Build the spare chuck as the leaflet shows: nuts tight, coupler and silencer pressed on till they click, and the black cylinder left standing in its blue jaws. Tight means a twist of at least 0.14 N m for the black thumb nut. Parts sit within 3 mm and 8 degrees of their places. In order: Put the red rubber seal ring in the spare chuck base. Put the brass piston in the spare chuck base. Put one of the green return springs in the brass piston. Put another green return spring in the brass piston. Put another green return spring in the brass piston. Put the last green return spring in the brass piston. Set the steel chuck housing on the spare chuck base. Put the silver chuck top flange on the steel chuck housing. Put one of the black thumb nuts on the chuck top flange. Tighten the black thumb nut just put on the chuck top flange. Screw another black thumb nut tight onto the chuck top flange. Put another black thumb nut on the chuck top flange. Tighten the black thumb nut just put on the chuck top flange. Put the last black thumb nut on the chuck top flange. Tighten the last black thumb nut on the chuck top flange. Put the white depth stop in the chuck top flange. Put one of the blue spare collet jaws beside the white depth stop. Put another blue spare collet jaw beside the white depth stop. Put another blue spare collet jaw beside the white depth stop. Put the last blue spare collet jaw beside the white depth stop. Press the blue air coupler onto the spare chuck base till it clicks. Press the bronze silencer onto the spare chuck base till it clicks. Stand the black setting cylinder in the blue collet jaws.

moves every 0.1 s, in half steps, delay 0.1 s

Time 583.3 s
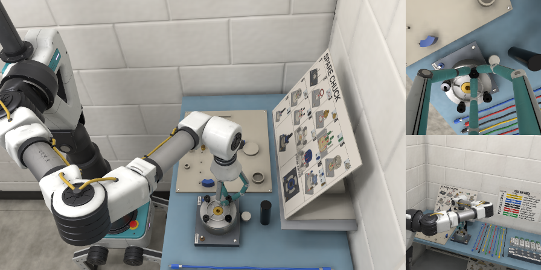C550 R493751395500600500549500413014t500488699i513506699m489508699e425656337

R499496503500518500500t500522491i468486485m528481485
R499496503500514500500
R499496503500510500500t500521492i467487486
R498496501500508500500i467488486m528479485
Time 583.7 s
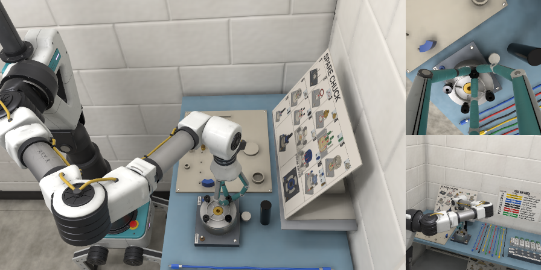C550 R493751395500600500541500409014t500488698i513505699m490509699e425656337

hold
R498496501500506500500
R498496501500506500500i467490486m527478485
R498496501500506500500
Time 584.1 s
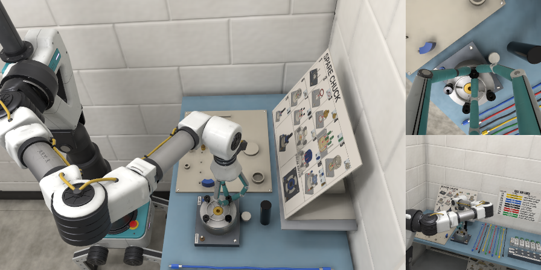C550 R493751395500600500538500407014t500488698i513505699m490509699e425656337

R498496501499506498500
R498496501499506498500i466490486m526477485
R496496502500506500500
R498496501500506500500
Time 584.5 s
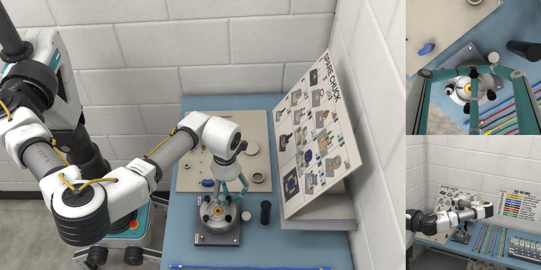C550 R493751395500600500535500406014t500488698i512506699m490509699e425656337

R498496501500506500500
R498496501500506500500i466490486m526476485
R496496502500506500500
R496496502500508500500
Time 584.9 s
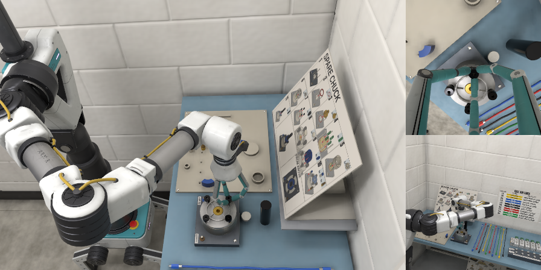C550 R493751395500600500532500405014t500488698i512506699m490509699e425656337

R498498501500500500500i466492486m525475485
hold
R498498501500496500500
Ri466492485m525474485
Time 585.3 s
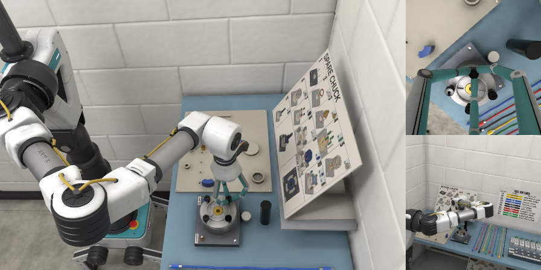C550 R493751395500600500532500405014t500488698i512506699m489509699e425657337

hold
hold
R498496501500506500500
R496496502500510500500i465493486m525473485
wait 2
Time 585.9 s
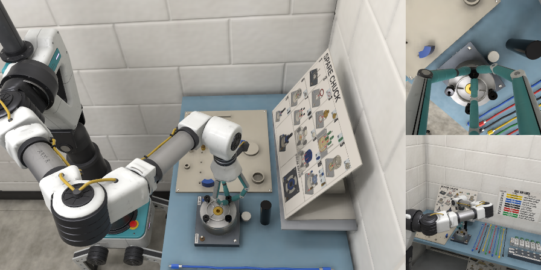C550 R493751395500600501530501405014t500488698i512506699m489508699e425657337

hold
Ri465493485m524472484
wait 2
Rt500511497i482495494m513487494
Rt500501500i500499500m500500501
Rt500499500i501500500m499500500
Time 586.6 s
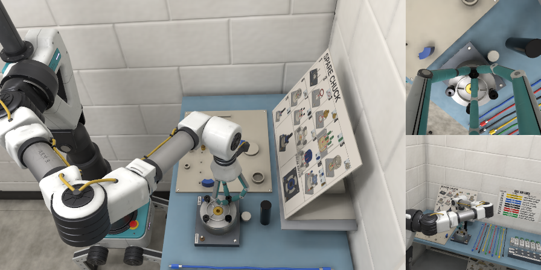C550 R493751395500600501529500404014t500487699i512506699m489509699e425657337

Rt500499500i500501500m498500500
Rt500498499i500502499m498500499
Rt500498499i501502499m498501499
Rt500494500i504504500m495502500
Rt500495501m495501500
